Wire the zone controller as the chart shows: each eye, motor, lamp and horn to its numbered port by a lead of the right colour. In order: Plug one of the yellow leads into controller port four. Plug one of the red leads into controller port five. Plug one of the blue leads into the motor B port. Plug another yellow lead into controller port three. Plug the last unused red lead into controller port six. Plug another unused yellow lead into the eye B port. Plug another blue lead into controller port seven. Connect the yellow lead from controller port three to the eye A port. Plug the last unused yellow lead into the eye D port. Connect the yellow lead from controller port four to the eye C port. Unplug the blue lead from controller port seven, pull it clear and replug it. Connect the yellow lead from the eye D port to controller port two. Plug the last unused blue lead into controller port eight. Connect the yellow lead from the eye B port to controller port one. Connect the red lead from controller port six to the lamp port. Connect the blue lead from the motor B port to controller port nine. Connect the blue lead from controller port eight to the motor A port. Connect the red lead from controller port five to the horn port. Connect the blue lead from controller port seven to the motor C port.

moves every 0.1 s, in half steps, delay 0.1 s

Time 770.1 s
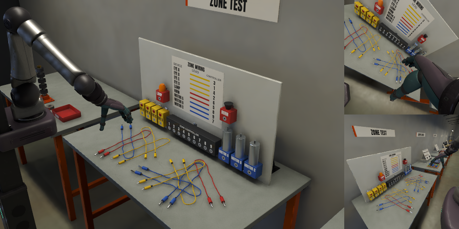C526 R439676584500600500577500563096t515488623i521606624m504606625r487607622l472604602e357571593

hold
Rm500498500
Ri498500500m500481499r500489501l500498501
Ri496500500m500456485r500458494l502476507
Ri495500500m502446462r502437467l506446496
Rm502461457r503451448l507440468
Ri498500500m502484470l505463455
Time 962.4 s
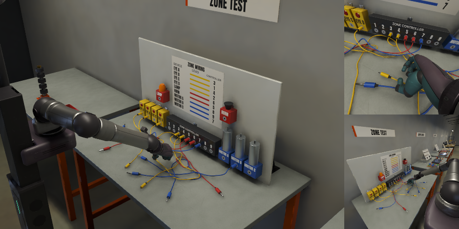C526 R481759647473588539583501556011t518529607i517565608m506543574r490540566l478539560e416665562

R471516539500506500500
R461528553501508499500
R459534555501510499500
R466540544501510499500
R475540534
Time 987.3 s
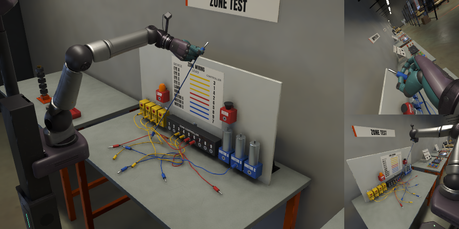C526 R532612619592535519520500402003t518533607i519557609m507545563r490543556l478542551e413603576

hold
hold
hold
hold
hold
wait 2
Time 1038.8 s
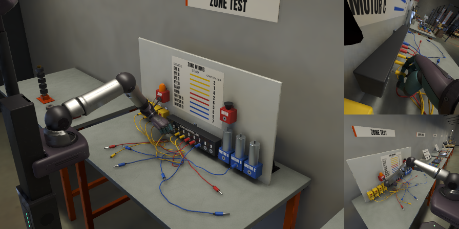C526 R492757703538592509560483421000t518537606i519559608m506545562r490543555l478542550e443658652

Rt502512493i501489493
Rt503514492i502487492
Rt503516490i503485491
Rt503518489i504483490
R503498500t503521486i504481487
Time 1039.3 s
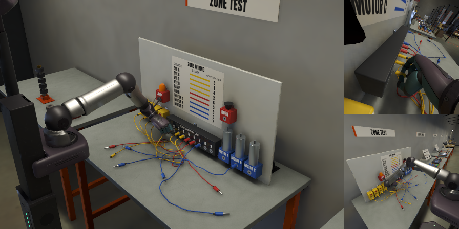C526 R492757704538592509560483422000t518537606i519558607m506545562r490543555l478542550e443658652

R507498501
R510498504
R513498506
R513498509
R513498509
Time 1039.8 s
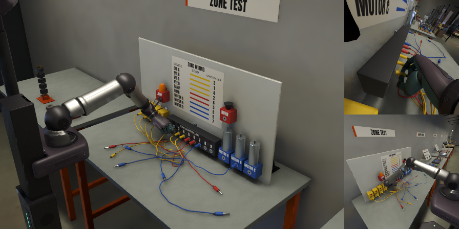C526 R493757704538592509560483421000t518538606i519559607m506545562r490543555l478542550e443659653

R515496510
R518496513
hold
R512498508
hold
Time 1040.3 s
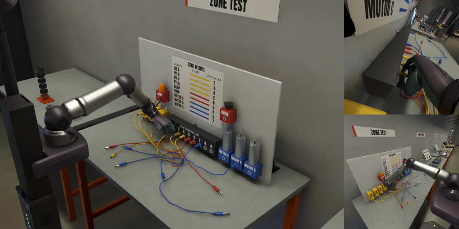C526 R495757705538592509559483421000t516538605i518559607m506545562r490543555l478542550e443661653

hold
R501496501
R497496497t504516491i503484491
R496496496t502506497i501494497
Rt500499500i500501500
Rt499497501i499503500
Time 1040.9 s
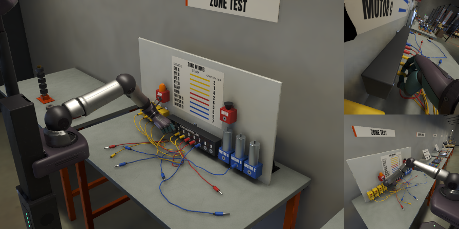C526 R495757705538592509560483421000t517537606i518560608m506545562r490543555l478542550e443660653

hold
hold
Rt500499499
hold
hold
R498498496
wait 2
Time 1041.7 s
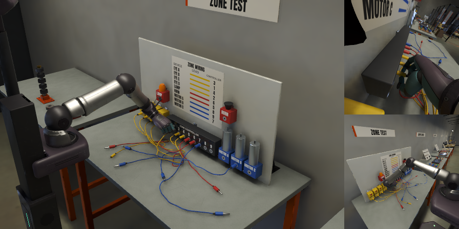C526 R494757705538592509560483422004t516534605i518562608m506545562r490543555l478542550e443660653

R497494495500498500500i500499500
R482478484500490500500
R464460471503478500500t500495502i500505500m500500502r500499501l500499501
R448454459506460500500t500494502m500499506r500497503l501497503
R443460452507442501500t501494501m500498507r500499504l500499504
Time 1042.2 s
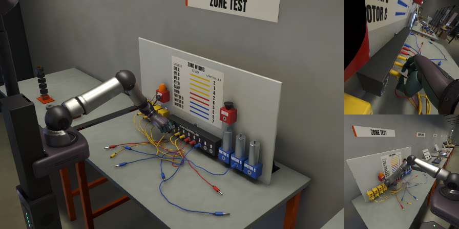C526 R490752702537592514568484428010t516530607i518566608m506544565r490542557l478540552e443650648

R439472451506430502500t501497499m500499507r500500505l500499503
R441480452506426502500m500500505r500499506l501500506
R441486455506424505500t500499500i499500500m500501504r500500504e501430418
R442490457506424505500r500500502e505442413
R442494459506424508500r500500502e509456409
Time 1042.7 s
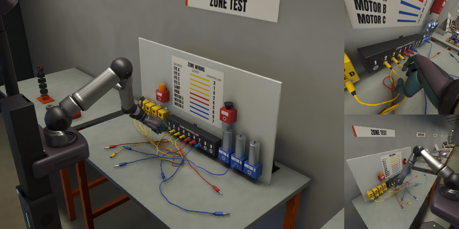C526 R478748694523591534595487471013t517527606i517567608m506544574r490541564l479539559e443633632

R444496461506424508500l500500501e514468406
R445500462506424508500e520480397
R445502462503424508500r500499501e525494388
R447506463503424508500e529510381
R450508463503424508500
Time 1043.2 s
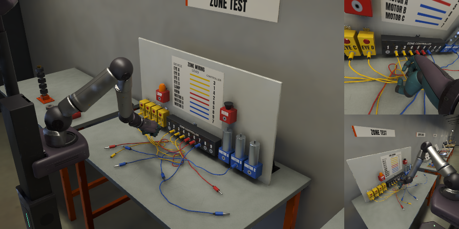C526 R465748687496591542597493524014t517527607i517567608m506544574r490540566l479539560e447628611

R448512465503424508500
R448516465503424508500
R446520465500424508500
R448526465500426508500
R454538467500438506500
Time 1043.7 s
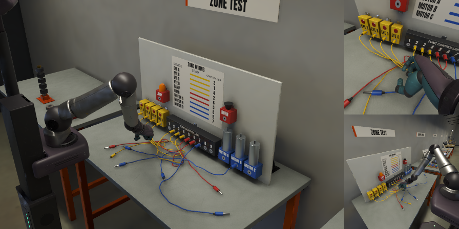C526 R452752679469589532570499571014t517527607i517567608m506544574r490540566l479539560e452639585

R463546472502454504500
R475538483500472503500
hold
hold
hold
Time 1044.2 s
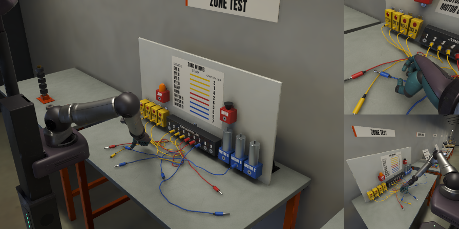C526 R447758675461589524553500585014t517527607i517567608m506544574r490540566l479539560e455651575

hold
hold
hold
R499498501
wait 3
R478510513
R459520525
R444530536503502500500
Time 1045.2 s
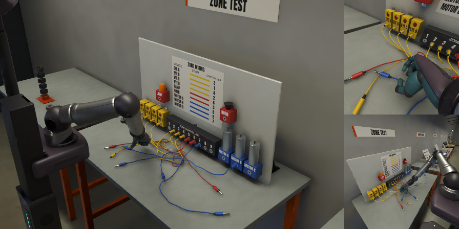C526 R446759677461589525553500585014t517527607i517567608m506544574r490540566l479539560e456652579

R443538534
R451542528
R464542519
R479538511
R489530506
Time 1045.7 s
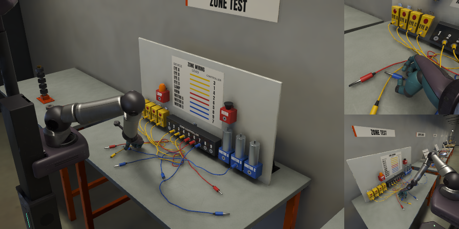C526 R436767683461588526554499584014t517527607i517567608m506544574r490540566l479539560e460657590

R494520500
hold
R499502499
Rt501505500i501495500
Rt500505500
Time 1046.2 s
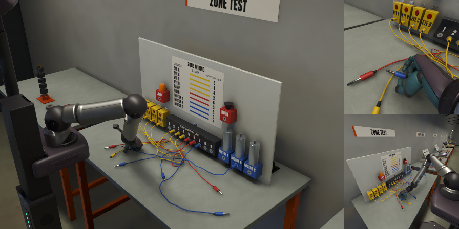C526 R435770683461588526554499584012t517528606i517566608m506544574r490540566l479539560e460659590

Ri501495500
Ri501495500
Rt499497500i500495500
Rt500496500i500495500
R499502499t500502498i500498498r500500499l500500499
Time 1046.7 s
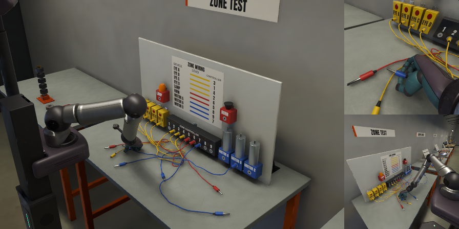C526 R435770683461588526554499584007t517530606i518559608m506544574r490540566l479539560e460659591

Rt501508497i501496497m500500497r500500497l500500497
R499500499t501512496i501494496l501500497
Ri501493496m500500497r500500497
R500500500t500506498i501494497m500500497r500500497l501501498
Rt500503499i501496499m500500497l501500498
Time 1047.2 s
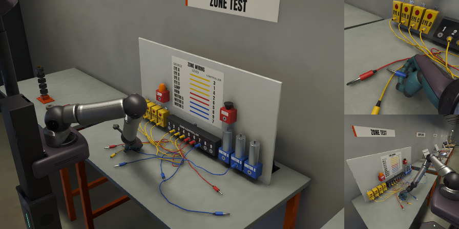C526 R435771683461588526554499584003t518533605i518558607m507544570r490540563l479539557e461660590

R499502499m500500497r500500497l500500498
Rt500504498i501494497m500500497l500500498
Rt500505498i501493497m500500497r500501497l500500498
Rt500506497i501492496m500500497l500501498
Rt500507497i502491496m500500497r500501498l500501498
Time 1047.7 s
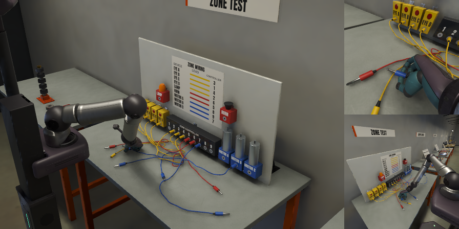C526 R435770683461588526554499584003t518533606i518559608m507544565r490540558l479540553e461660590

Rt500508496i502490495m500501498r500501498
Rl500501499
R499498499t500510495i501488494r499502499
R499480499499502501500t501517491i503482489
R503458497499504501500t502520488i505480486
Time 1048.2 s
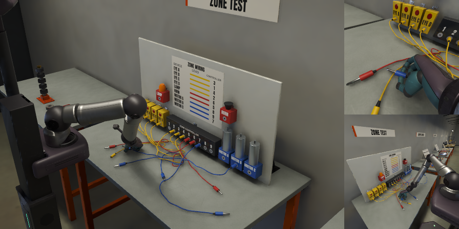C526 R435770683461588526554499584003t518534606i518558608m507545563r490542556l478541551e460659590

R518430492497516503500t502517491i504483489
R537416482496532504500t502512494i503487492m500500499r500501499l500501499
R566410471495548506500t501508497i502490495
R591414461493560507500t501509496i502489494
R612426452492568509500t501512494i503487492
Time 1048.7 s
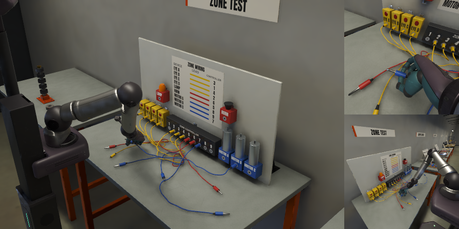C526 R443756680464588531569503572003t518533606i518558608m507545562r490543555l478542550e453639590

R620440449492574512500t501514492i503485490
R624454447495576512500t502517491i504483489
R626466449495576512500t502519489i504481487
R626478449495576512500t502520488i504480486m500500501
R625486450498576511500
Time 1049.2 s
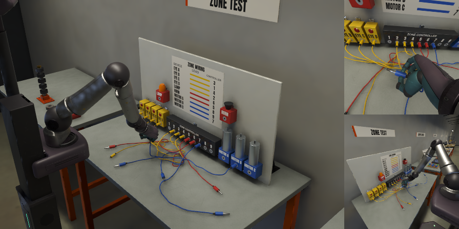C526 R469745671476587543596513527003t518534606i519558608m507545562r490543555l478543550e443622595

R623494449499576513500
R623502446499576513500
R626506446501576511500
R627512447503576511500
R626518449505572510500
